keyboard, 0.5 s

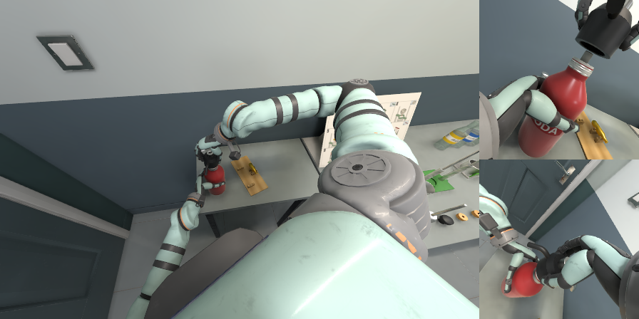R -88 439 321, -1 100 1, -99 -1 17, 42, tips 16 10 105, 20 64 105, 4 65 105. L -74 567 326, 79 27 56, 58 0 -82, 75, tips 13 -1 106, 17 -90 101, 4 -86 106. Base. Head -36 52. Camera 667, 2 81 59, 100 -3 0

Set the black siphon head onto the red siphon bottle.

R> d1 f22 s1 i1 l1 x15 L> f5 s1 x15 thumb -1 0 -1 middle -1 1 -1
